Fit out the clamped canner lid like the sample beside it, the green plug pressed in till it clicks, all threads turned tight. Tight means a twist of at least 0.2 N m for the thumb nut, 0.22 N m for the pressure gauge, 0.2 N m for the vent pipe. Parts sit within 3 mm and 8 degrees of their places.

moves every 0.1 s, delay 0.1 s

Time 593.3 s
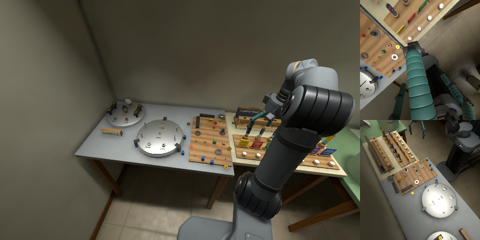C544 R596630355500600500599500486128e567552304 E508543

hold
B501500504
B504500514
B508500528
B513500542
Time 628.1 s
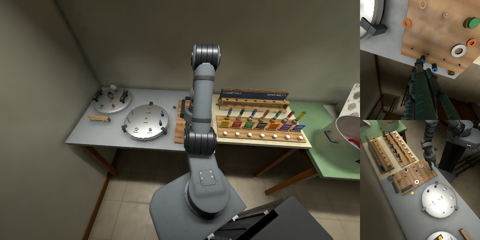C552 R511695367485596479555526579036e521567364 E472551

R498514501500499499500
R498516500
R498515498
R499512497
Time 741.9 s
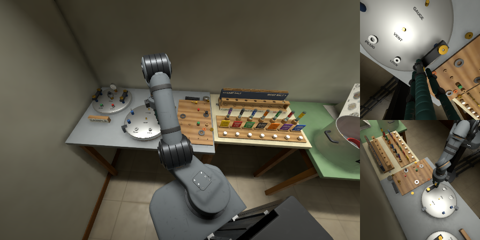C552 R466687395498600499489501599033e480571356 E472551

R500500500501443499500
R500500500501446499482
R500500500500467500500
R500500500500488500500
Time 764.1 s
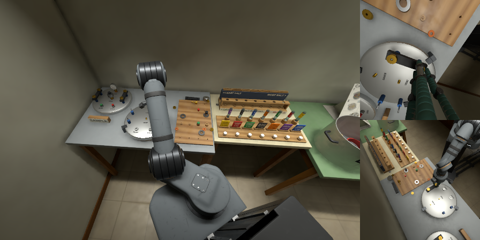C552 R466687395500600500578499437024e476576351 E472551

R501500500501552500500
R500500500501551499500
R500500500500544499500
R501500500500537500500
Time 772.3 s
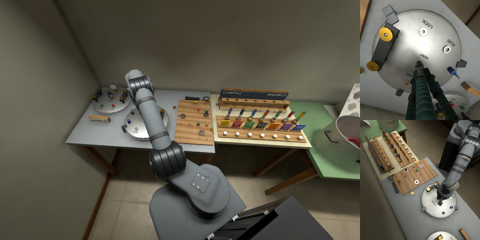C552 R439692407500600500467500406023e461595358 E472551

hold
hold
hold
R501502500
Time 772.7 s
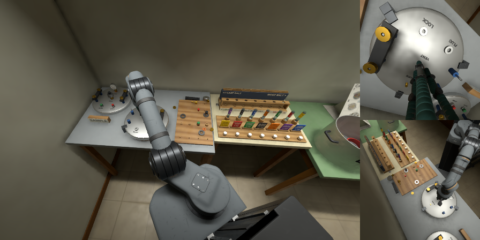C552 R439694408500600500467500406023e461596358 E472551

R501505500
R500508500
R500510500
R500510500
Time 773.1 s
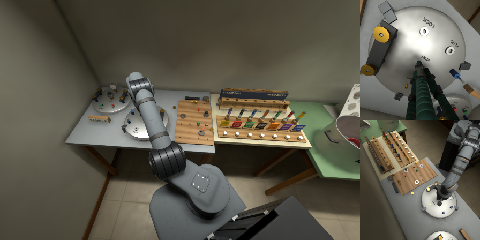C552 R439697407500600500467500406023e461598359 E472551

R500509500
R500505500
R500502500
hold
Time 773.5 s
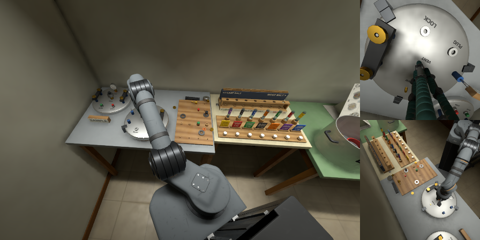C552 R439699407500600500467500406023e461600359 E472551

hold
R500501500500500500512
hold
hold
hold
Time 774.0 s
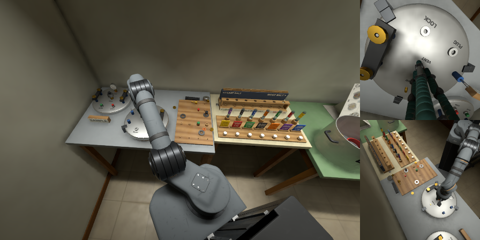C552 R439699408500600500467500406032e461599359 E472551

hold
hold
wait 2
R499489500500499500500
R501477501501495499500
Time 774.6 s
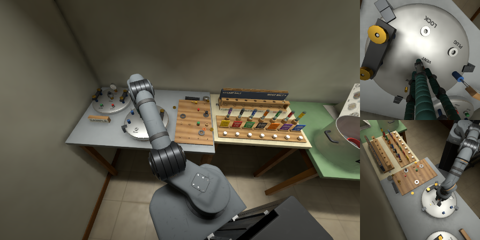C552 R439699407500600500467500406034e461599359 E472551

R510470506502480497500
R521471511502464494497
R530477517502455492500
R535483520502452491496
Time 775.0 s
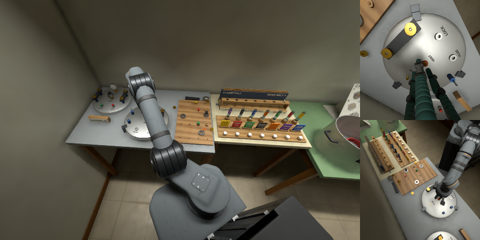C552 R445687411505600504503504400032e463592358 E472551

R538488521501451490500
R538490522499451489500
R538493522498451488500
R538495522497451487496
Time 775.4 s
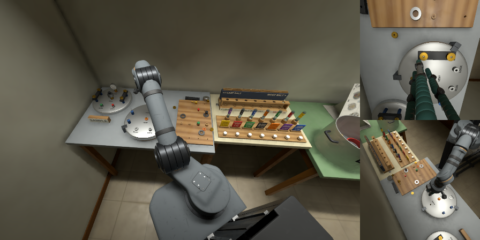C552 R463681421515598513575497434030e471585361 E472551

R537496521497452486500
R537497521496453485500
R537498521494453484500
R538500522493453483497
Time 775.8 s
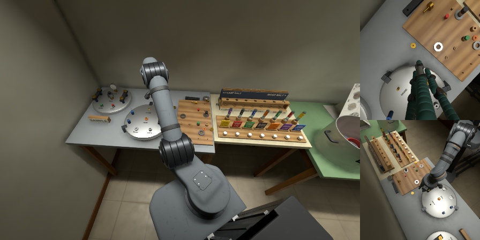C552 R479680430524595521597475500026e478583365 E472551

R537502522492454483500
R537503522491455482500
R538505522490455480500
R537507522490456480500
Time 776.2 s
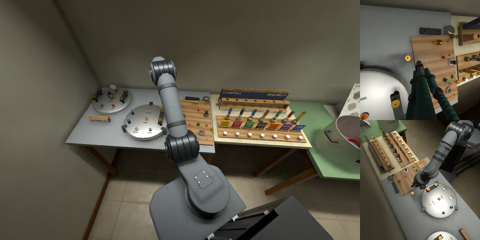C552 R493681439532591527572458555023e484584369 E472551

R537511522489457479500
R537514522488458478500
R533519521487461478500
R528522519488466480500
